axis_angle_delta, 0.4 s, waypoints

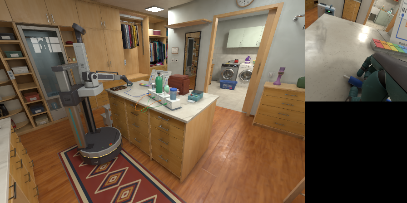R 465 584 880, -10 31 -95, 96 29 0, 11, tips 17 27 104, 18 69 105, 6 36 87, -8 31 78, -18 32 70. Base. Camera 686 -1610 1475, 7 92 -39, 100 -9 -3

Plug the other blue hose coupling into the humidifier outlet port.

position: 0.0 0.0 -0.7; gripper: 1.0; thumb: 0.0 0.1 0.0; index: 0.0 0.0 0.0; middle: 0.0 0.0 0.0; ring: 0.0 0.0 -0.1; little: 0.0 0.0 0.0
